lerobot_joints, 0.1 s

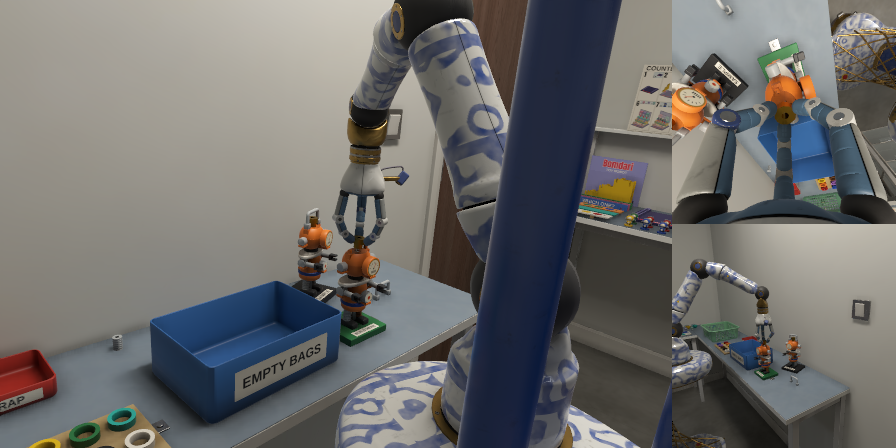R joints -17 26 -32 97 15 61 -168, 521 -62 1008, 0 0 -100, -85 53 0, 21, tips 0 -18 147, 18 9 147, -14 9 145. Torso joints 538. Base. Camera -282 422 1305, 85 -45 -28, -46 -89 6
{"j1.pos": -16.8, "j2.pos": 26.3, "j3.pos": -32.0, "j4.pos": 97.1, "j5.pos": 15.4, "j6.pos": 60.9, "j7.pos": -167.8, "grip.pos": 15, "thumb_x.pos": 0.0, "thumb_y.pos": -17.9, "thumb_z.pos": 146.8, "index_x.pos": 18.2, "index_y.pos": 8.8, "index_z.pos": 147.3, "middle_x.pos": -14.5, "middle_y.pos": 8.8, "middle_z.pos": 145.5, "t1.pos": 537.7, "forward.pos": 0.0, "left.pos": 0.0, "turn_left.pos": 0.0}

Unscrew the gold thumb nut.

{"j1.pos": -17.7, "j2.pos": 26.7, "j3.pos": -33.2, "j4.pos": 97.1, "j5.pos": 15.9, "j6.pos": 61.2, "j7.pos": -162.0, "grip.pos": 16, "thumb_x.pos": 0.0, "thumb_y.pos": -19.5, "thumb_z.pos": 146.2, "index_x.pos": 19.6, "index_y.pos": 9.2, "index_z.pos": 146.7, "middle_x.pos": -16.0, "middle_y.pos": 9.8, "middle_z.pos": 144.9, "t1.pos": 537.7, "forward.pos": 0.0, "left.pos": 0.0, "turn_left.pos": 0.0}
